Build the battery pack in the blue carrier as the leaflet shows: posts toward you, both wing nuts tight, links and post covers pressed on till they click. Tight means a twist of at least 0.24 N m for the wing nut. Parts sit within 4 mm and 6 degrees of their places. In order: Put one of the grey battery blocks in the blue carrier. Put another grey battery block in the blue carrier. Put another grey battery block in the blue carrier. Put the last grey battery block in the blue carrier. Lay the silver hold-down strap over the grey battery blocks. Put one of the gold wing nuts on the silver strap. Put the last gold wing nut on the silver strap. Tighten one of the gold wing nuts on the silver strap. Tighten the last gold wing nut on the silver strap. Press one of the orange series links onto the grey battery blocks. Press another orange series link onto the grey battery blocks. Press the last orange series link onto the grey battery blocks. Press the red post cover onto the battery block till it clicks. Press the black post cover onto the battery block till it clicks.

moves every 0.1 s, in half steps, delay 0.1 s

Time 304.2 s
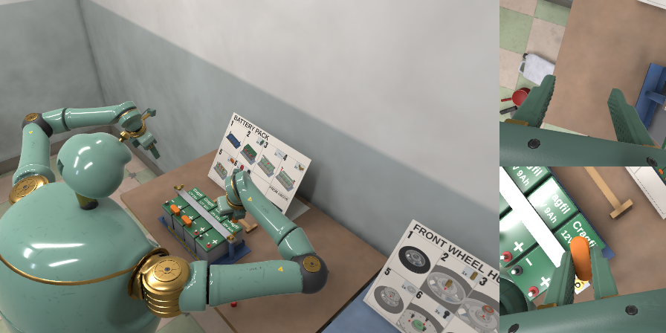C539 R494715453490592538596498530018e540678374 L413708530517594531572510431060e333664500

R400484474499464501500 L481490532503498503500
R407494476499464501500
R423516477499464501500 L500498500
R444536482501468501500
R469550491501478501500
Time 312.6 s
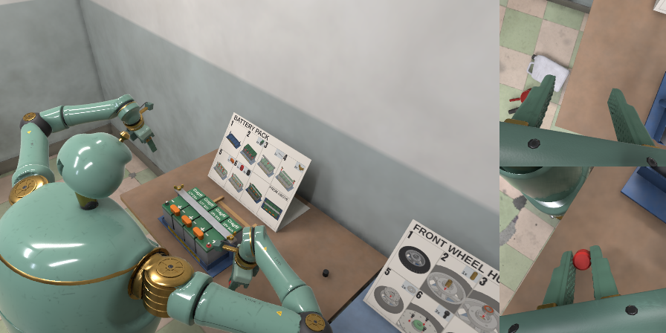C539 R496739407471596503509500600018e537680339 L410706536515594532572512432060e332663500

R478454560501536501500e512492558
R475454557501534501500e509492561
R469452555500534500500
R465452550500536500500
R461454546500536500500
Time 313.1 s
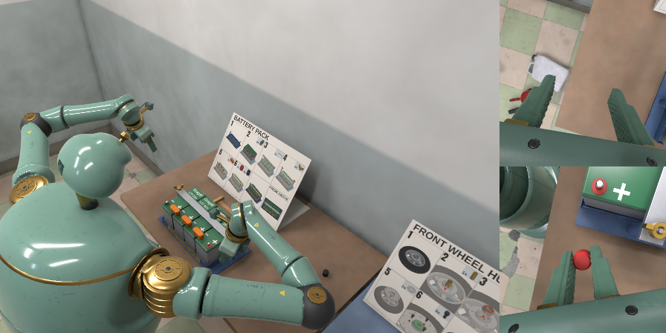C539 R489727424473596513541499591018e541678355 L410706536515594532572512432060e332663500

R457458542501536499500
R457466539501536499500
R463484530501534501500
R473504521501532501500
R484528510501522501500
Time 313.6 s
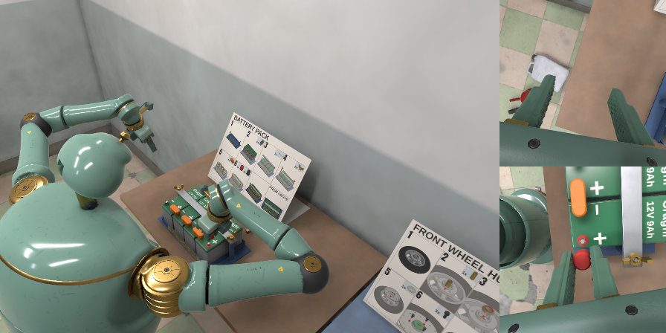C539 R478717435479595521569499572018e540677374 L410706536515594532572512432060e332663500

R494542503500510500500
R500530500
hold
hold
hold
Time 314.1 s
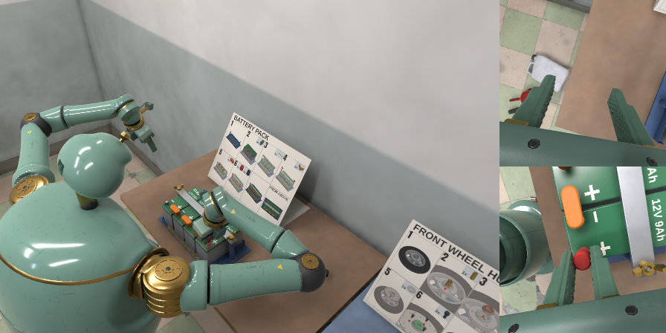C539 R476724437481595524576499565018e540680376 L410706536515594532572512432060e332663500

hold
R499508499
R499518499
R499522499
R501520499
R501520499
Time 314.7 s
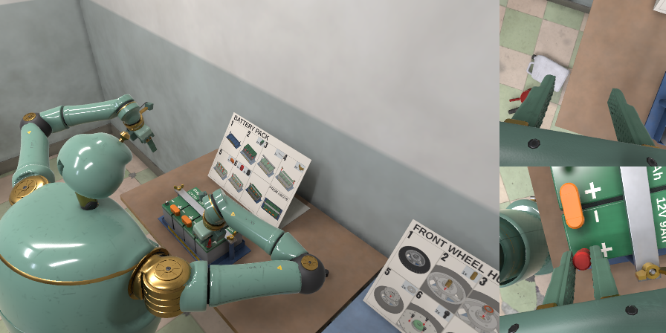C539 R476727437481595523576499565018e539682376 L410706536515594532572512432060e332663500

R499518499
R499510499
hold
hold
R499504499
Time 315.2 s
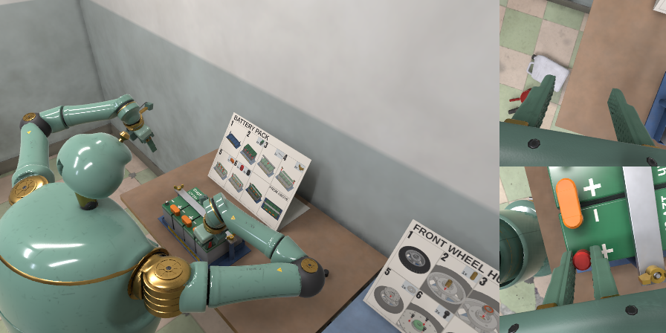C539 R477730437481595524576499565018e539684375 L410706536515594532572512432060e332663500

R499498499
hold
hold
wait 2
R499500499
R499504499501502499514
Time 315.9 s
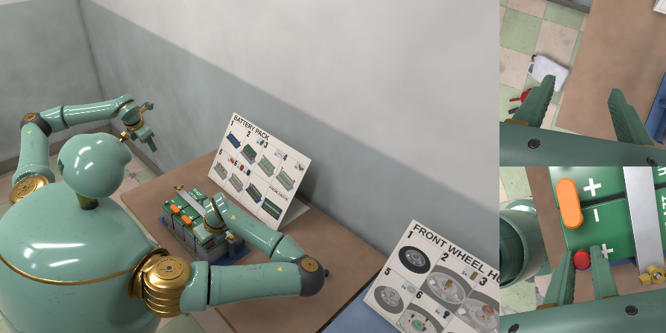C539 R477730437481595523576499565018e539684375 L410706536515594532572512432060e332663500

R499504499500502500509
R500504500500500500500
hold
R501494499
R500468497
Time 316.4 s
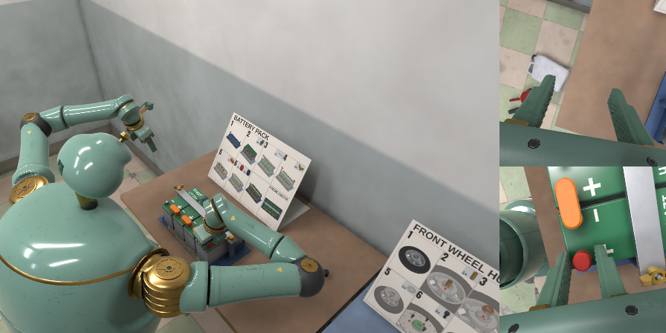C539 R477730437481595524576499565027e539684375 L410706536515594532572512432060e332663500

R500442497499502499513
R506442500499510499500
R516458499496520499500
R535478496493528498500
R554490495493534498500
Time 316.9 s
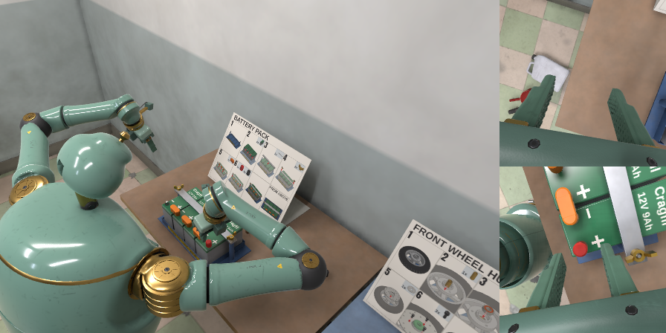C539 R479718436484596524583500556040e540678376 L410706536515594532572512432060e332663500

R565500493494536497500
R571504493494536497500
R574508493494536497500
R574510493497536497500
R575512492497536497500
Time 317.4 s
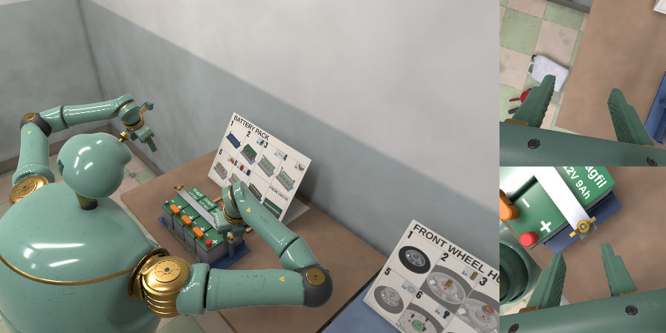C539 R500720434494597522597500522040e541677362 L410706536515594532572512432060e332663500

R578512492497536497500
R577512493499536496500
R577512493499536496500
R577512493499536496500
R575512492501536496500
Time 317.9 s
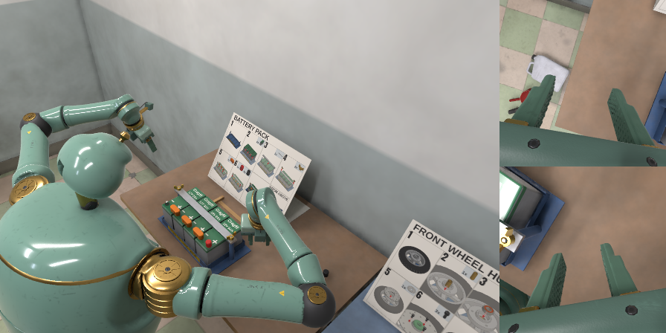C539 R521723432504598521599498488040e540677352 L410706536515594532572512432060e332663500

R577512493501536496500
R577512493501536496500
R577512493501536496500
R577512493504536496500
R577512493504536496500
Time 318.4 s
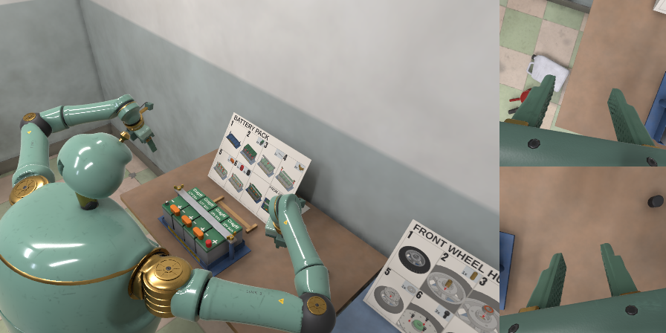C539 R540726429513597520591496459040e540678348 L410706536515594532572512432060e332663500

R577510493504536496500
R575512492506536494500e499496493
R574514493506536494500
R569516494507536496500
R565520496507534496500
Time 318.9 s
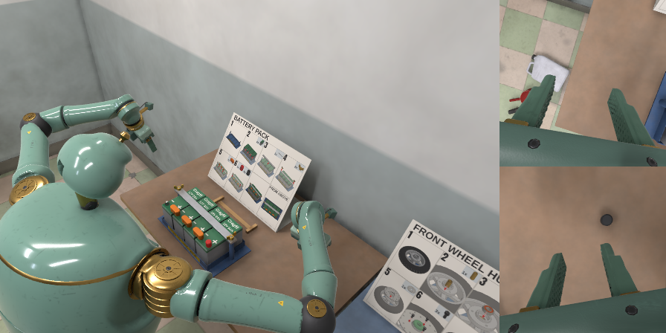C539 R561730427522596518572496430040e539678346 L410706536515594532572512432060e332663500

R559524496509534495500
R548532495509532495500
R527544496507524496500
R508548500504514499500
R500532500
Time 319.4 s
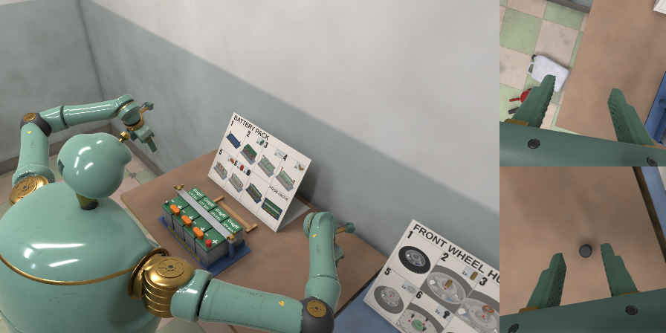C539 R573739426530594517550500413040e539682347 L410706536515594532572512432060e332663500

hold
hold
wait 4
R499498499
hold
hold
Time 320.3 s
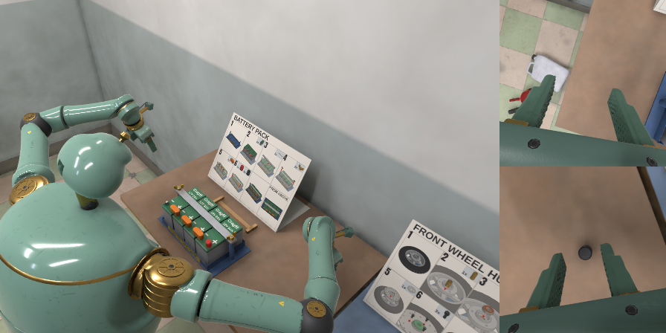C539 R573742426531594517549500413040e539683347 L410706536515594532572512432060e332663500

R499526499
R499554499
R500558500
R500544500
R499522499
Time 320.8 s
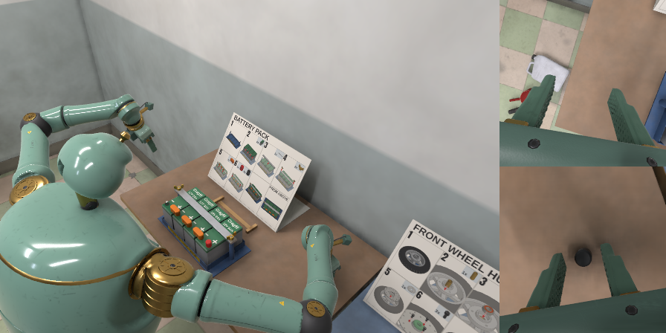C539 R573752426531594517549500413040e539686348 L410706536515594532572512432060e332663500

R499506499
hold
R499498499501500499460
hold
R500498500500500500500
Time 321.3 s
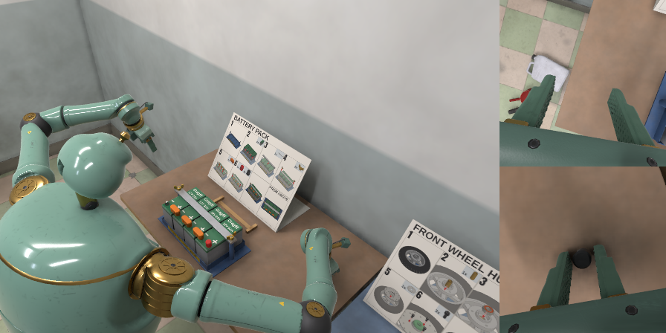C539 R573754425531593518549500413018e539687348 L410706536515594532572512432060e332663500

hold
R500496500
R499480499
R499460499
R499452499
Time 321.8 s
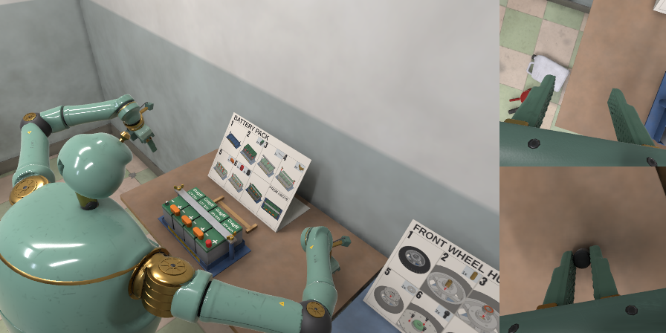C539 R573751425531593518549500413018e539686348 L410706536515594532572512432060e332663500

R500454500
R500470500
hold
hold
hold
R484468504500490500500
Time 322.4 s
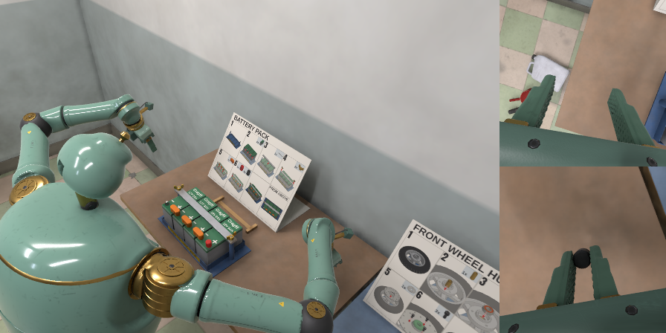C539 R573743426531593518549500413018e539684347 L410706536515594532572512432060e332663500

R464440512500480500500
R439436523500476500500
R417448532500474500500
R404460539500472500500
R399472539499472501500e506488533
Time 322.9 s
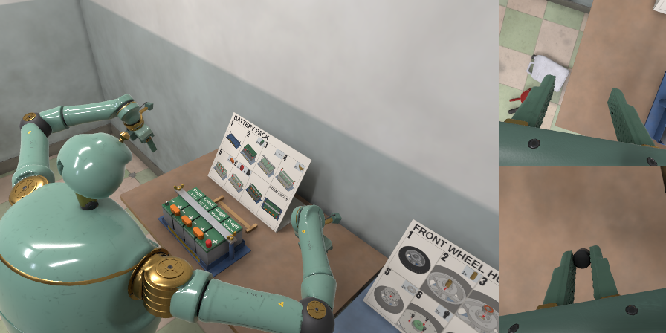C539 R561731431528593523563500423018e539681347 L410706536515594532572512432060e332663500

R396478542499474501500e506492541 Le501494501
R396482542500476500500e505498551
R395486540500476500500
R396488539499476501500
R395486540499476501500
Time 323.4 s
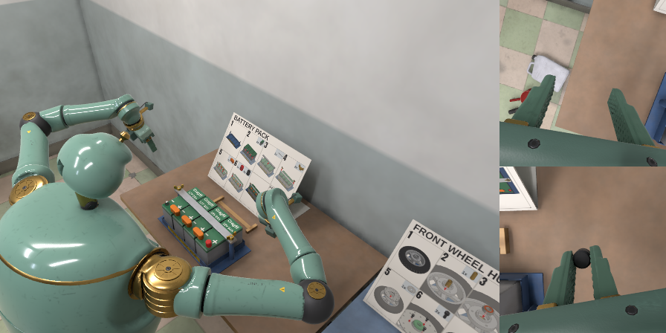C539 R533726443522593528580499440018e541679358 L410706536515594532572512432060e332662500

R396484542501476501500
R397484540501476501500
R396486539500476500500
R395486540500476500500
R396486542500476503500
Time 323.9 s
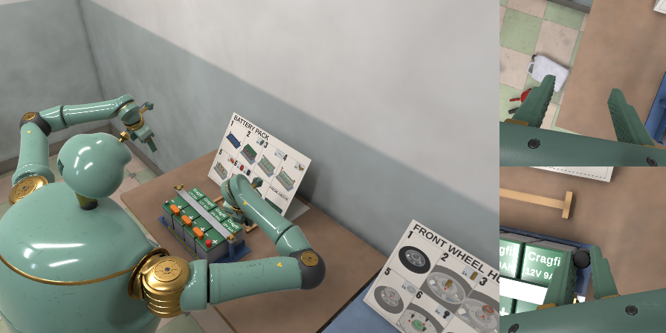C539 R505722454515593532591499459018e539679379 L410706536514594532572512432060e332662499

R397484540500476503500
R397484540500476500500
R396486539500476500500
R397486540501476501500
R397486540501476501500
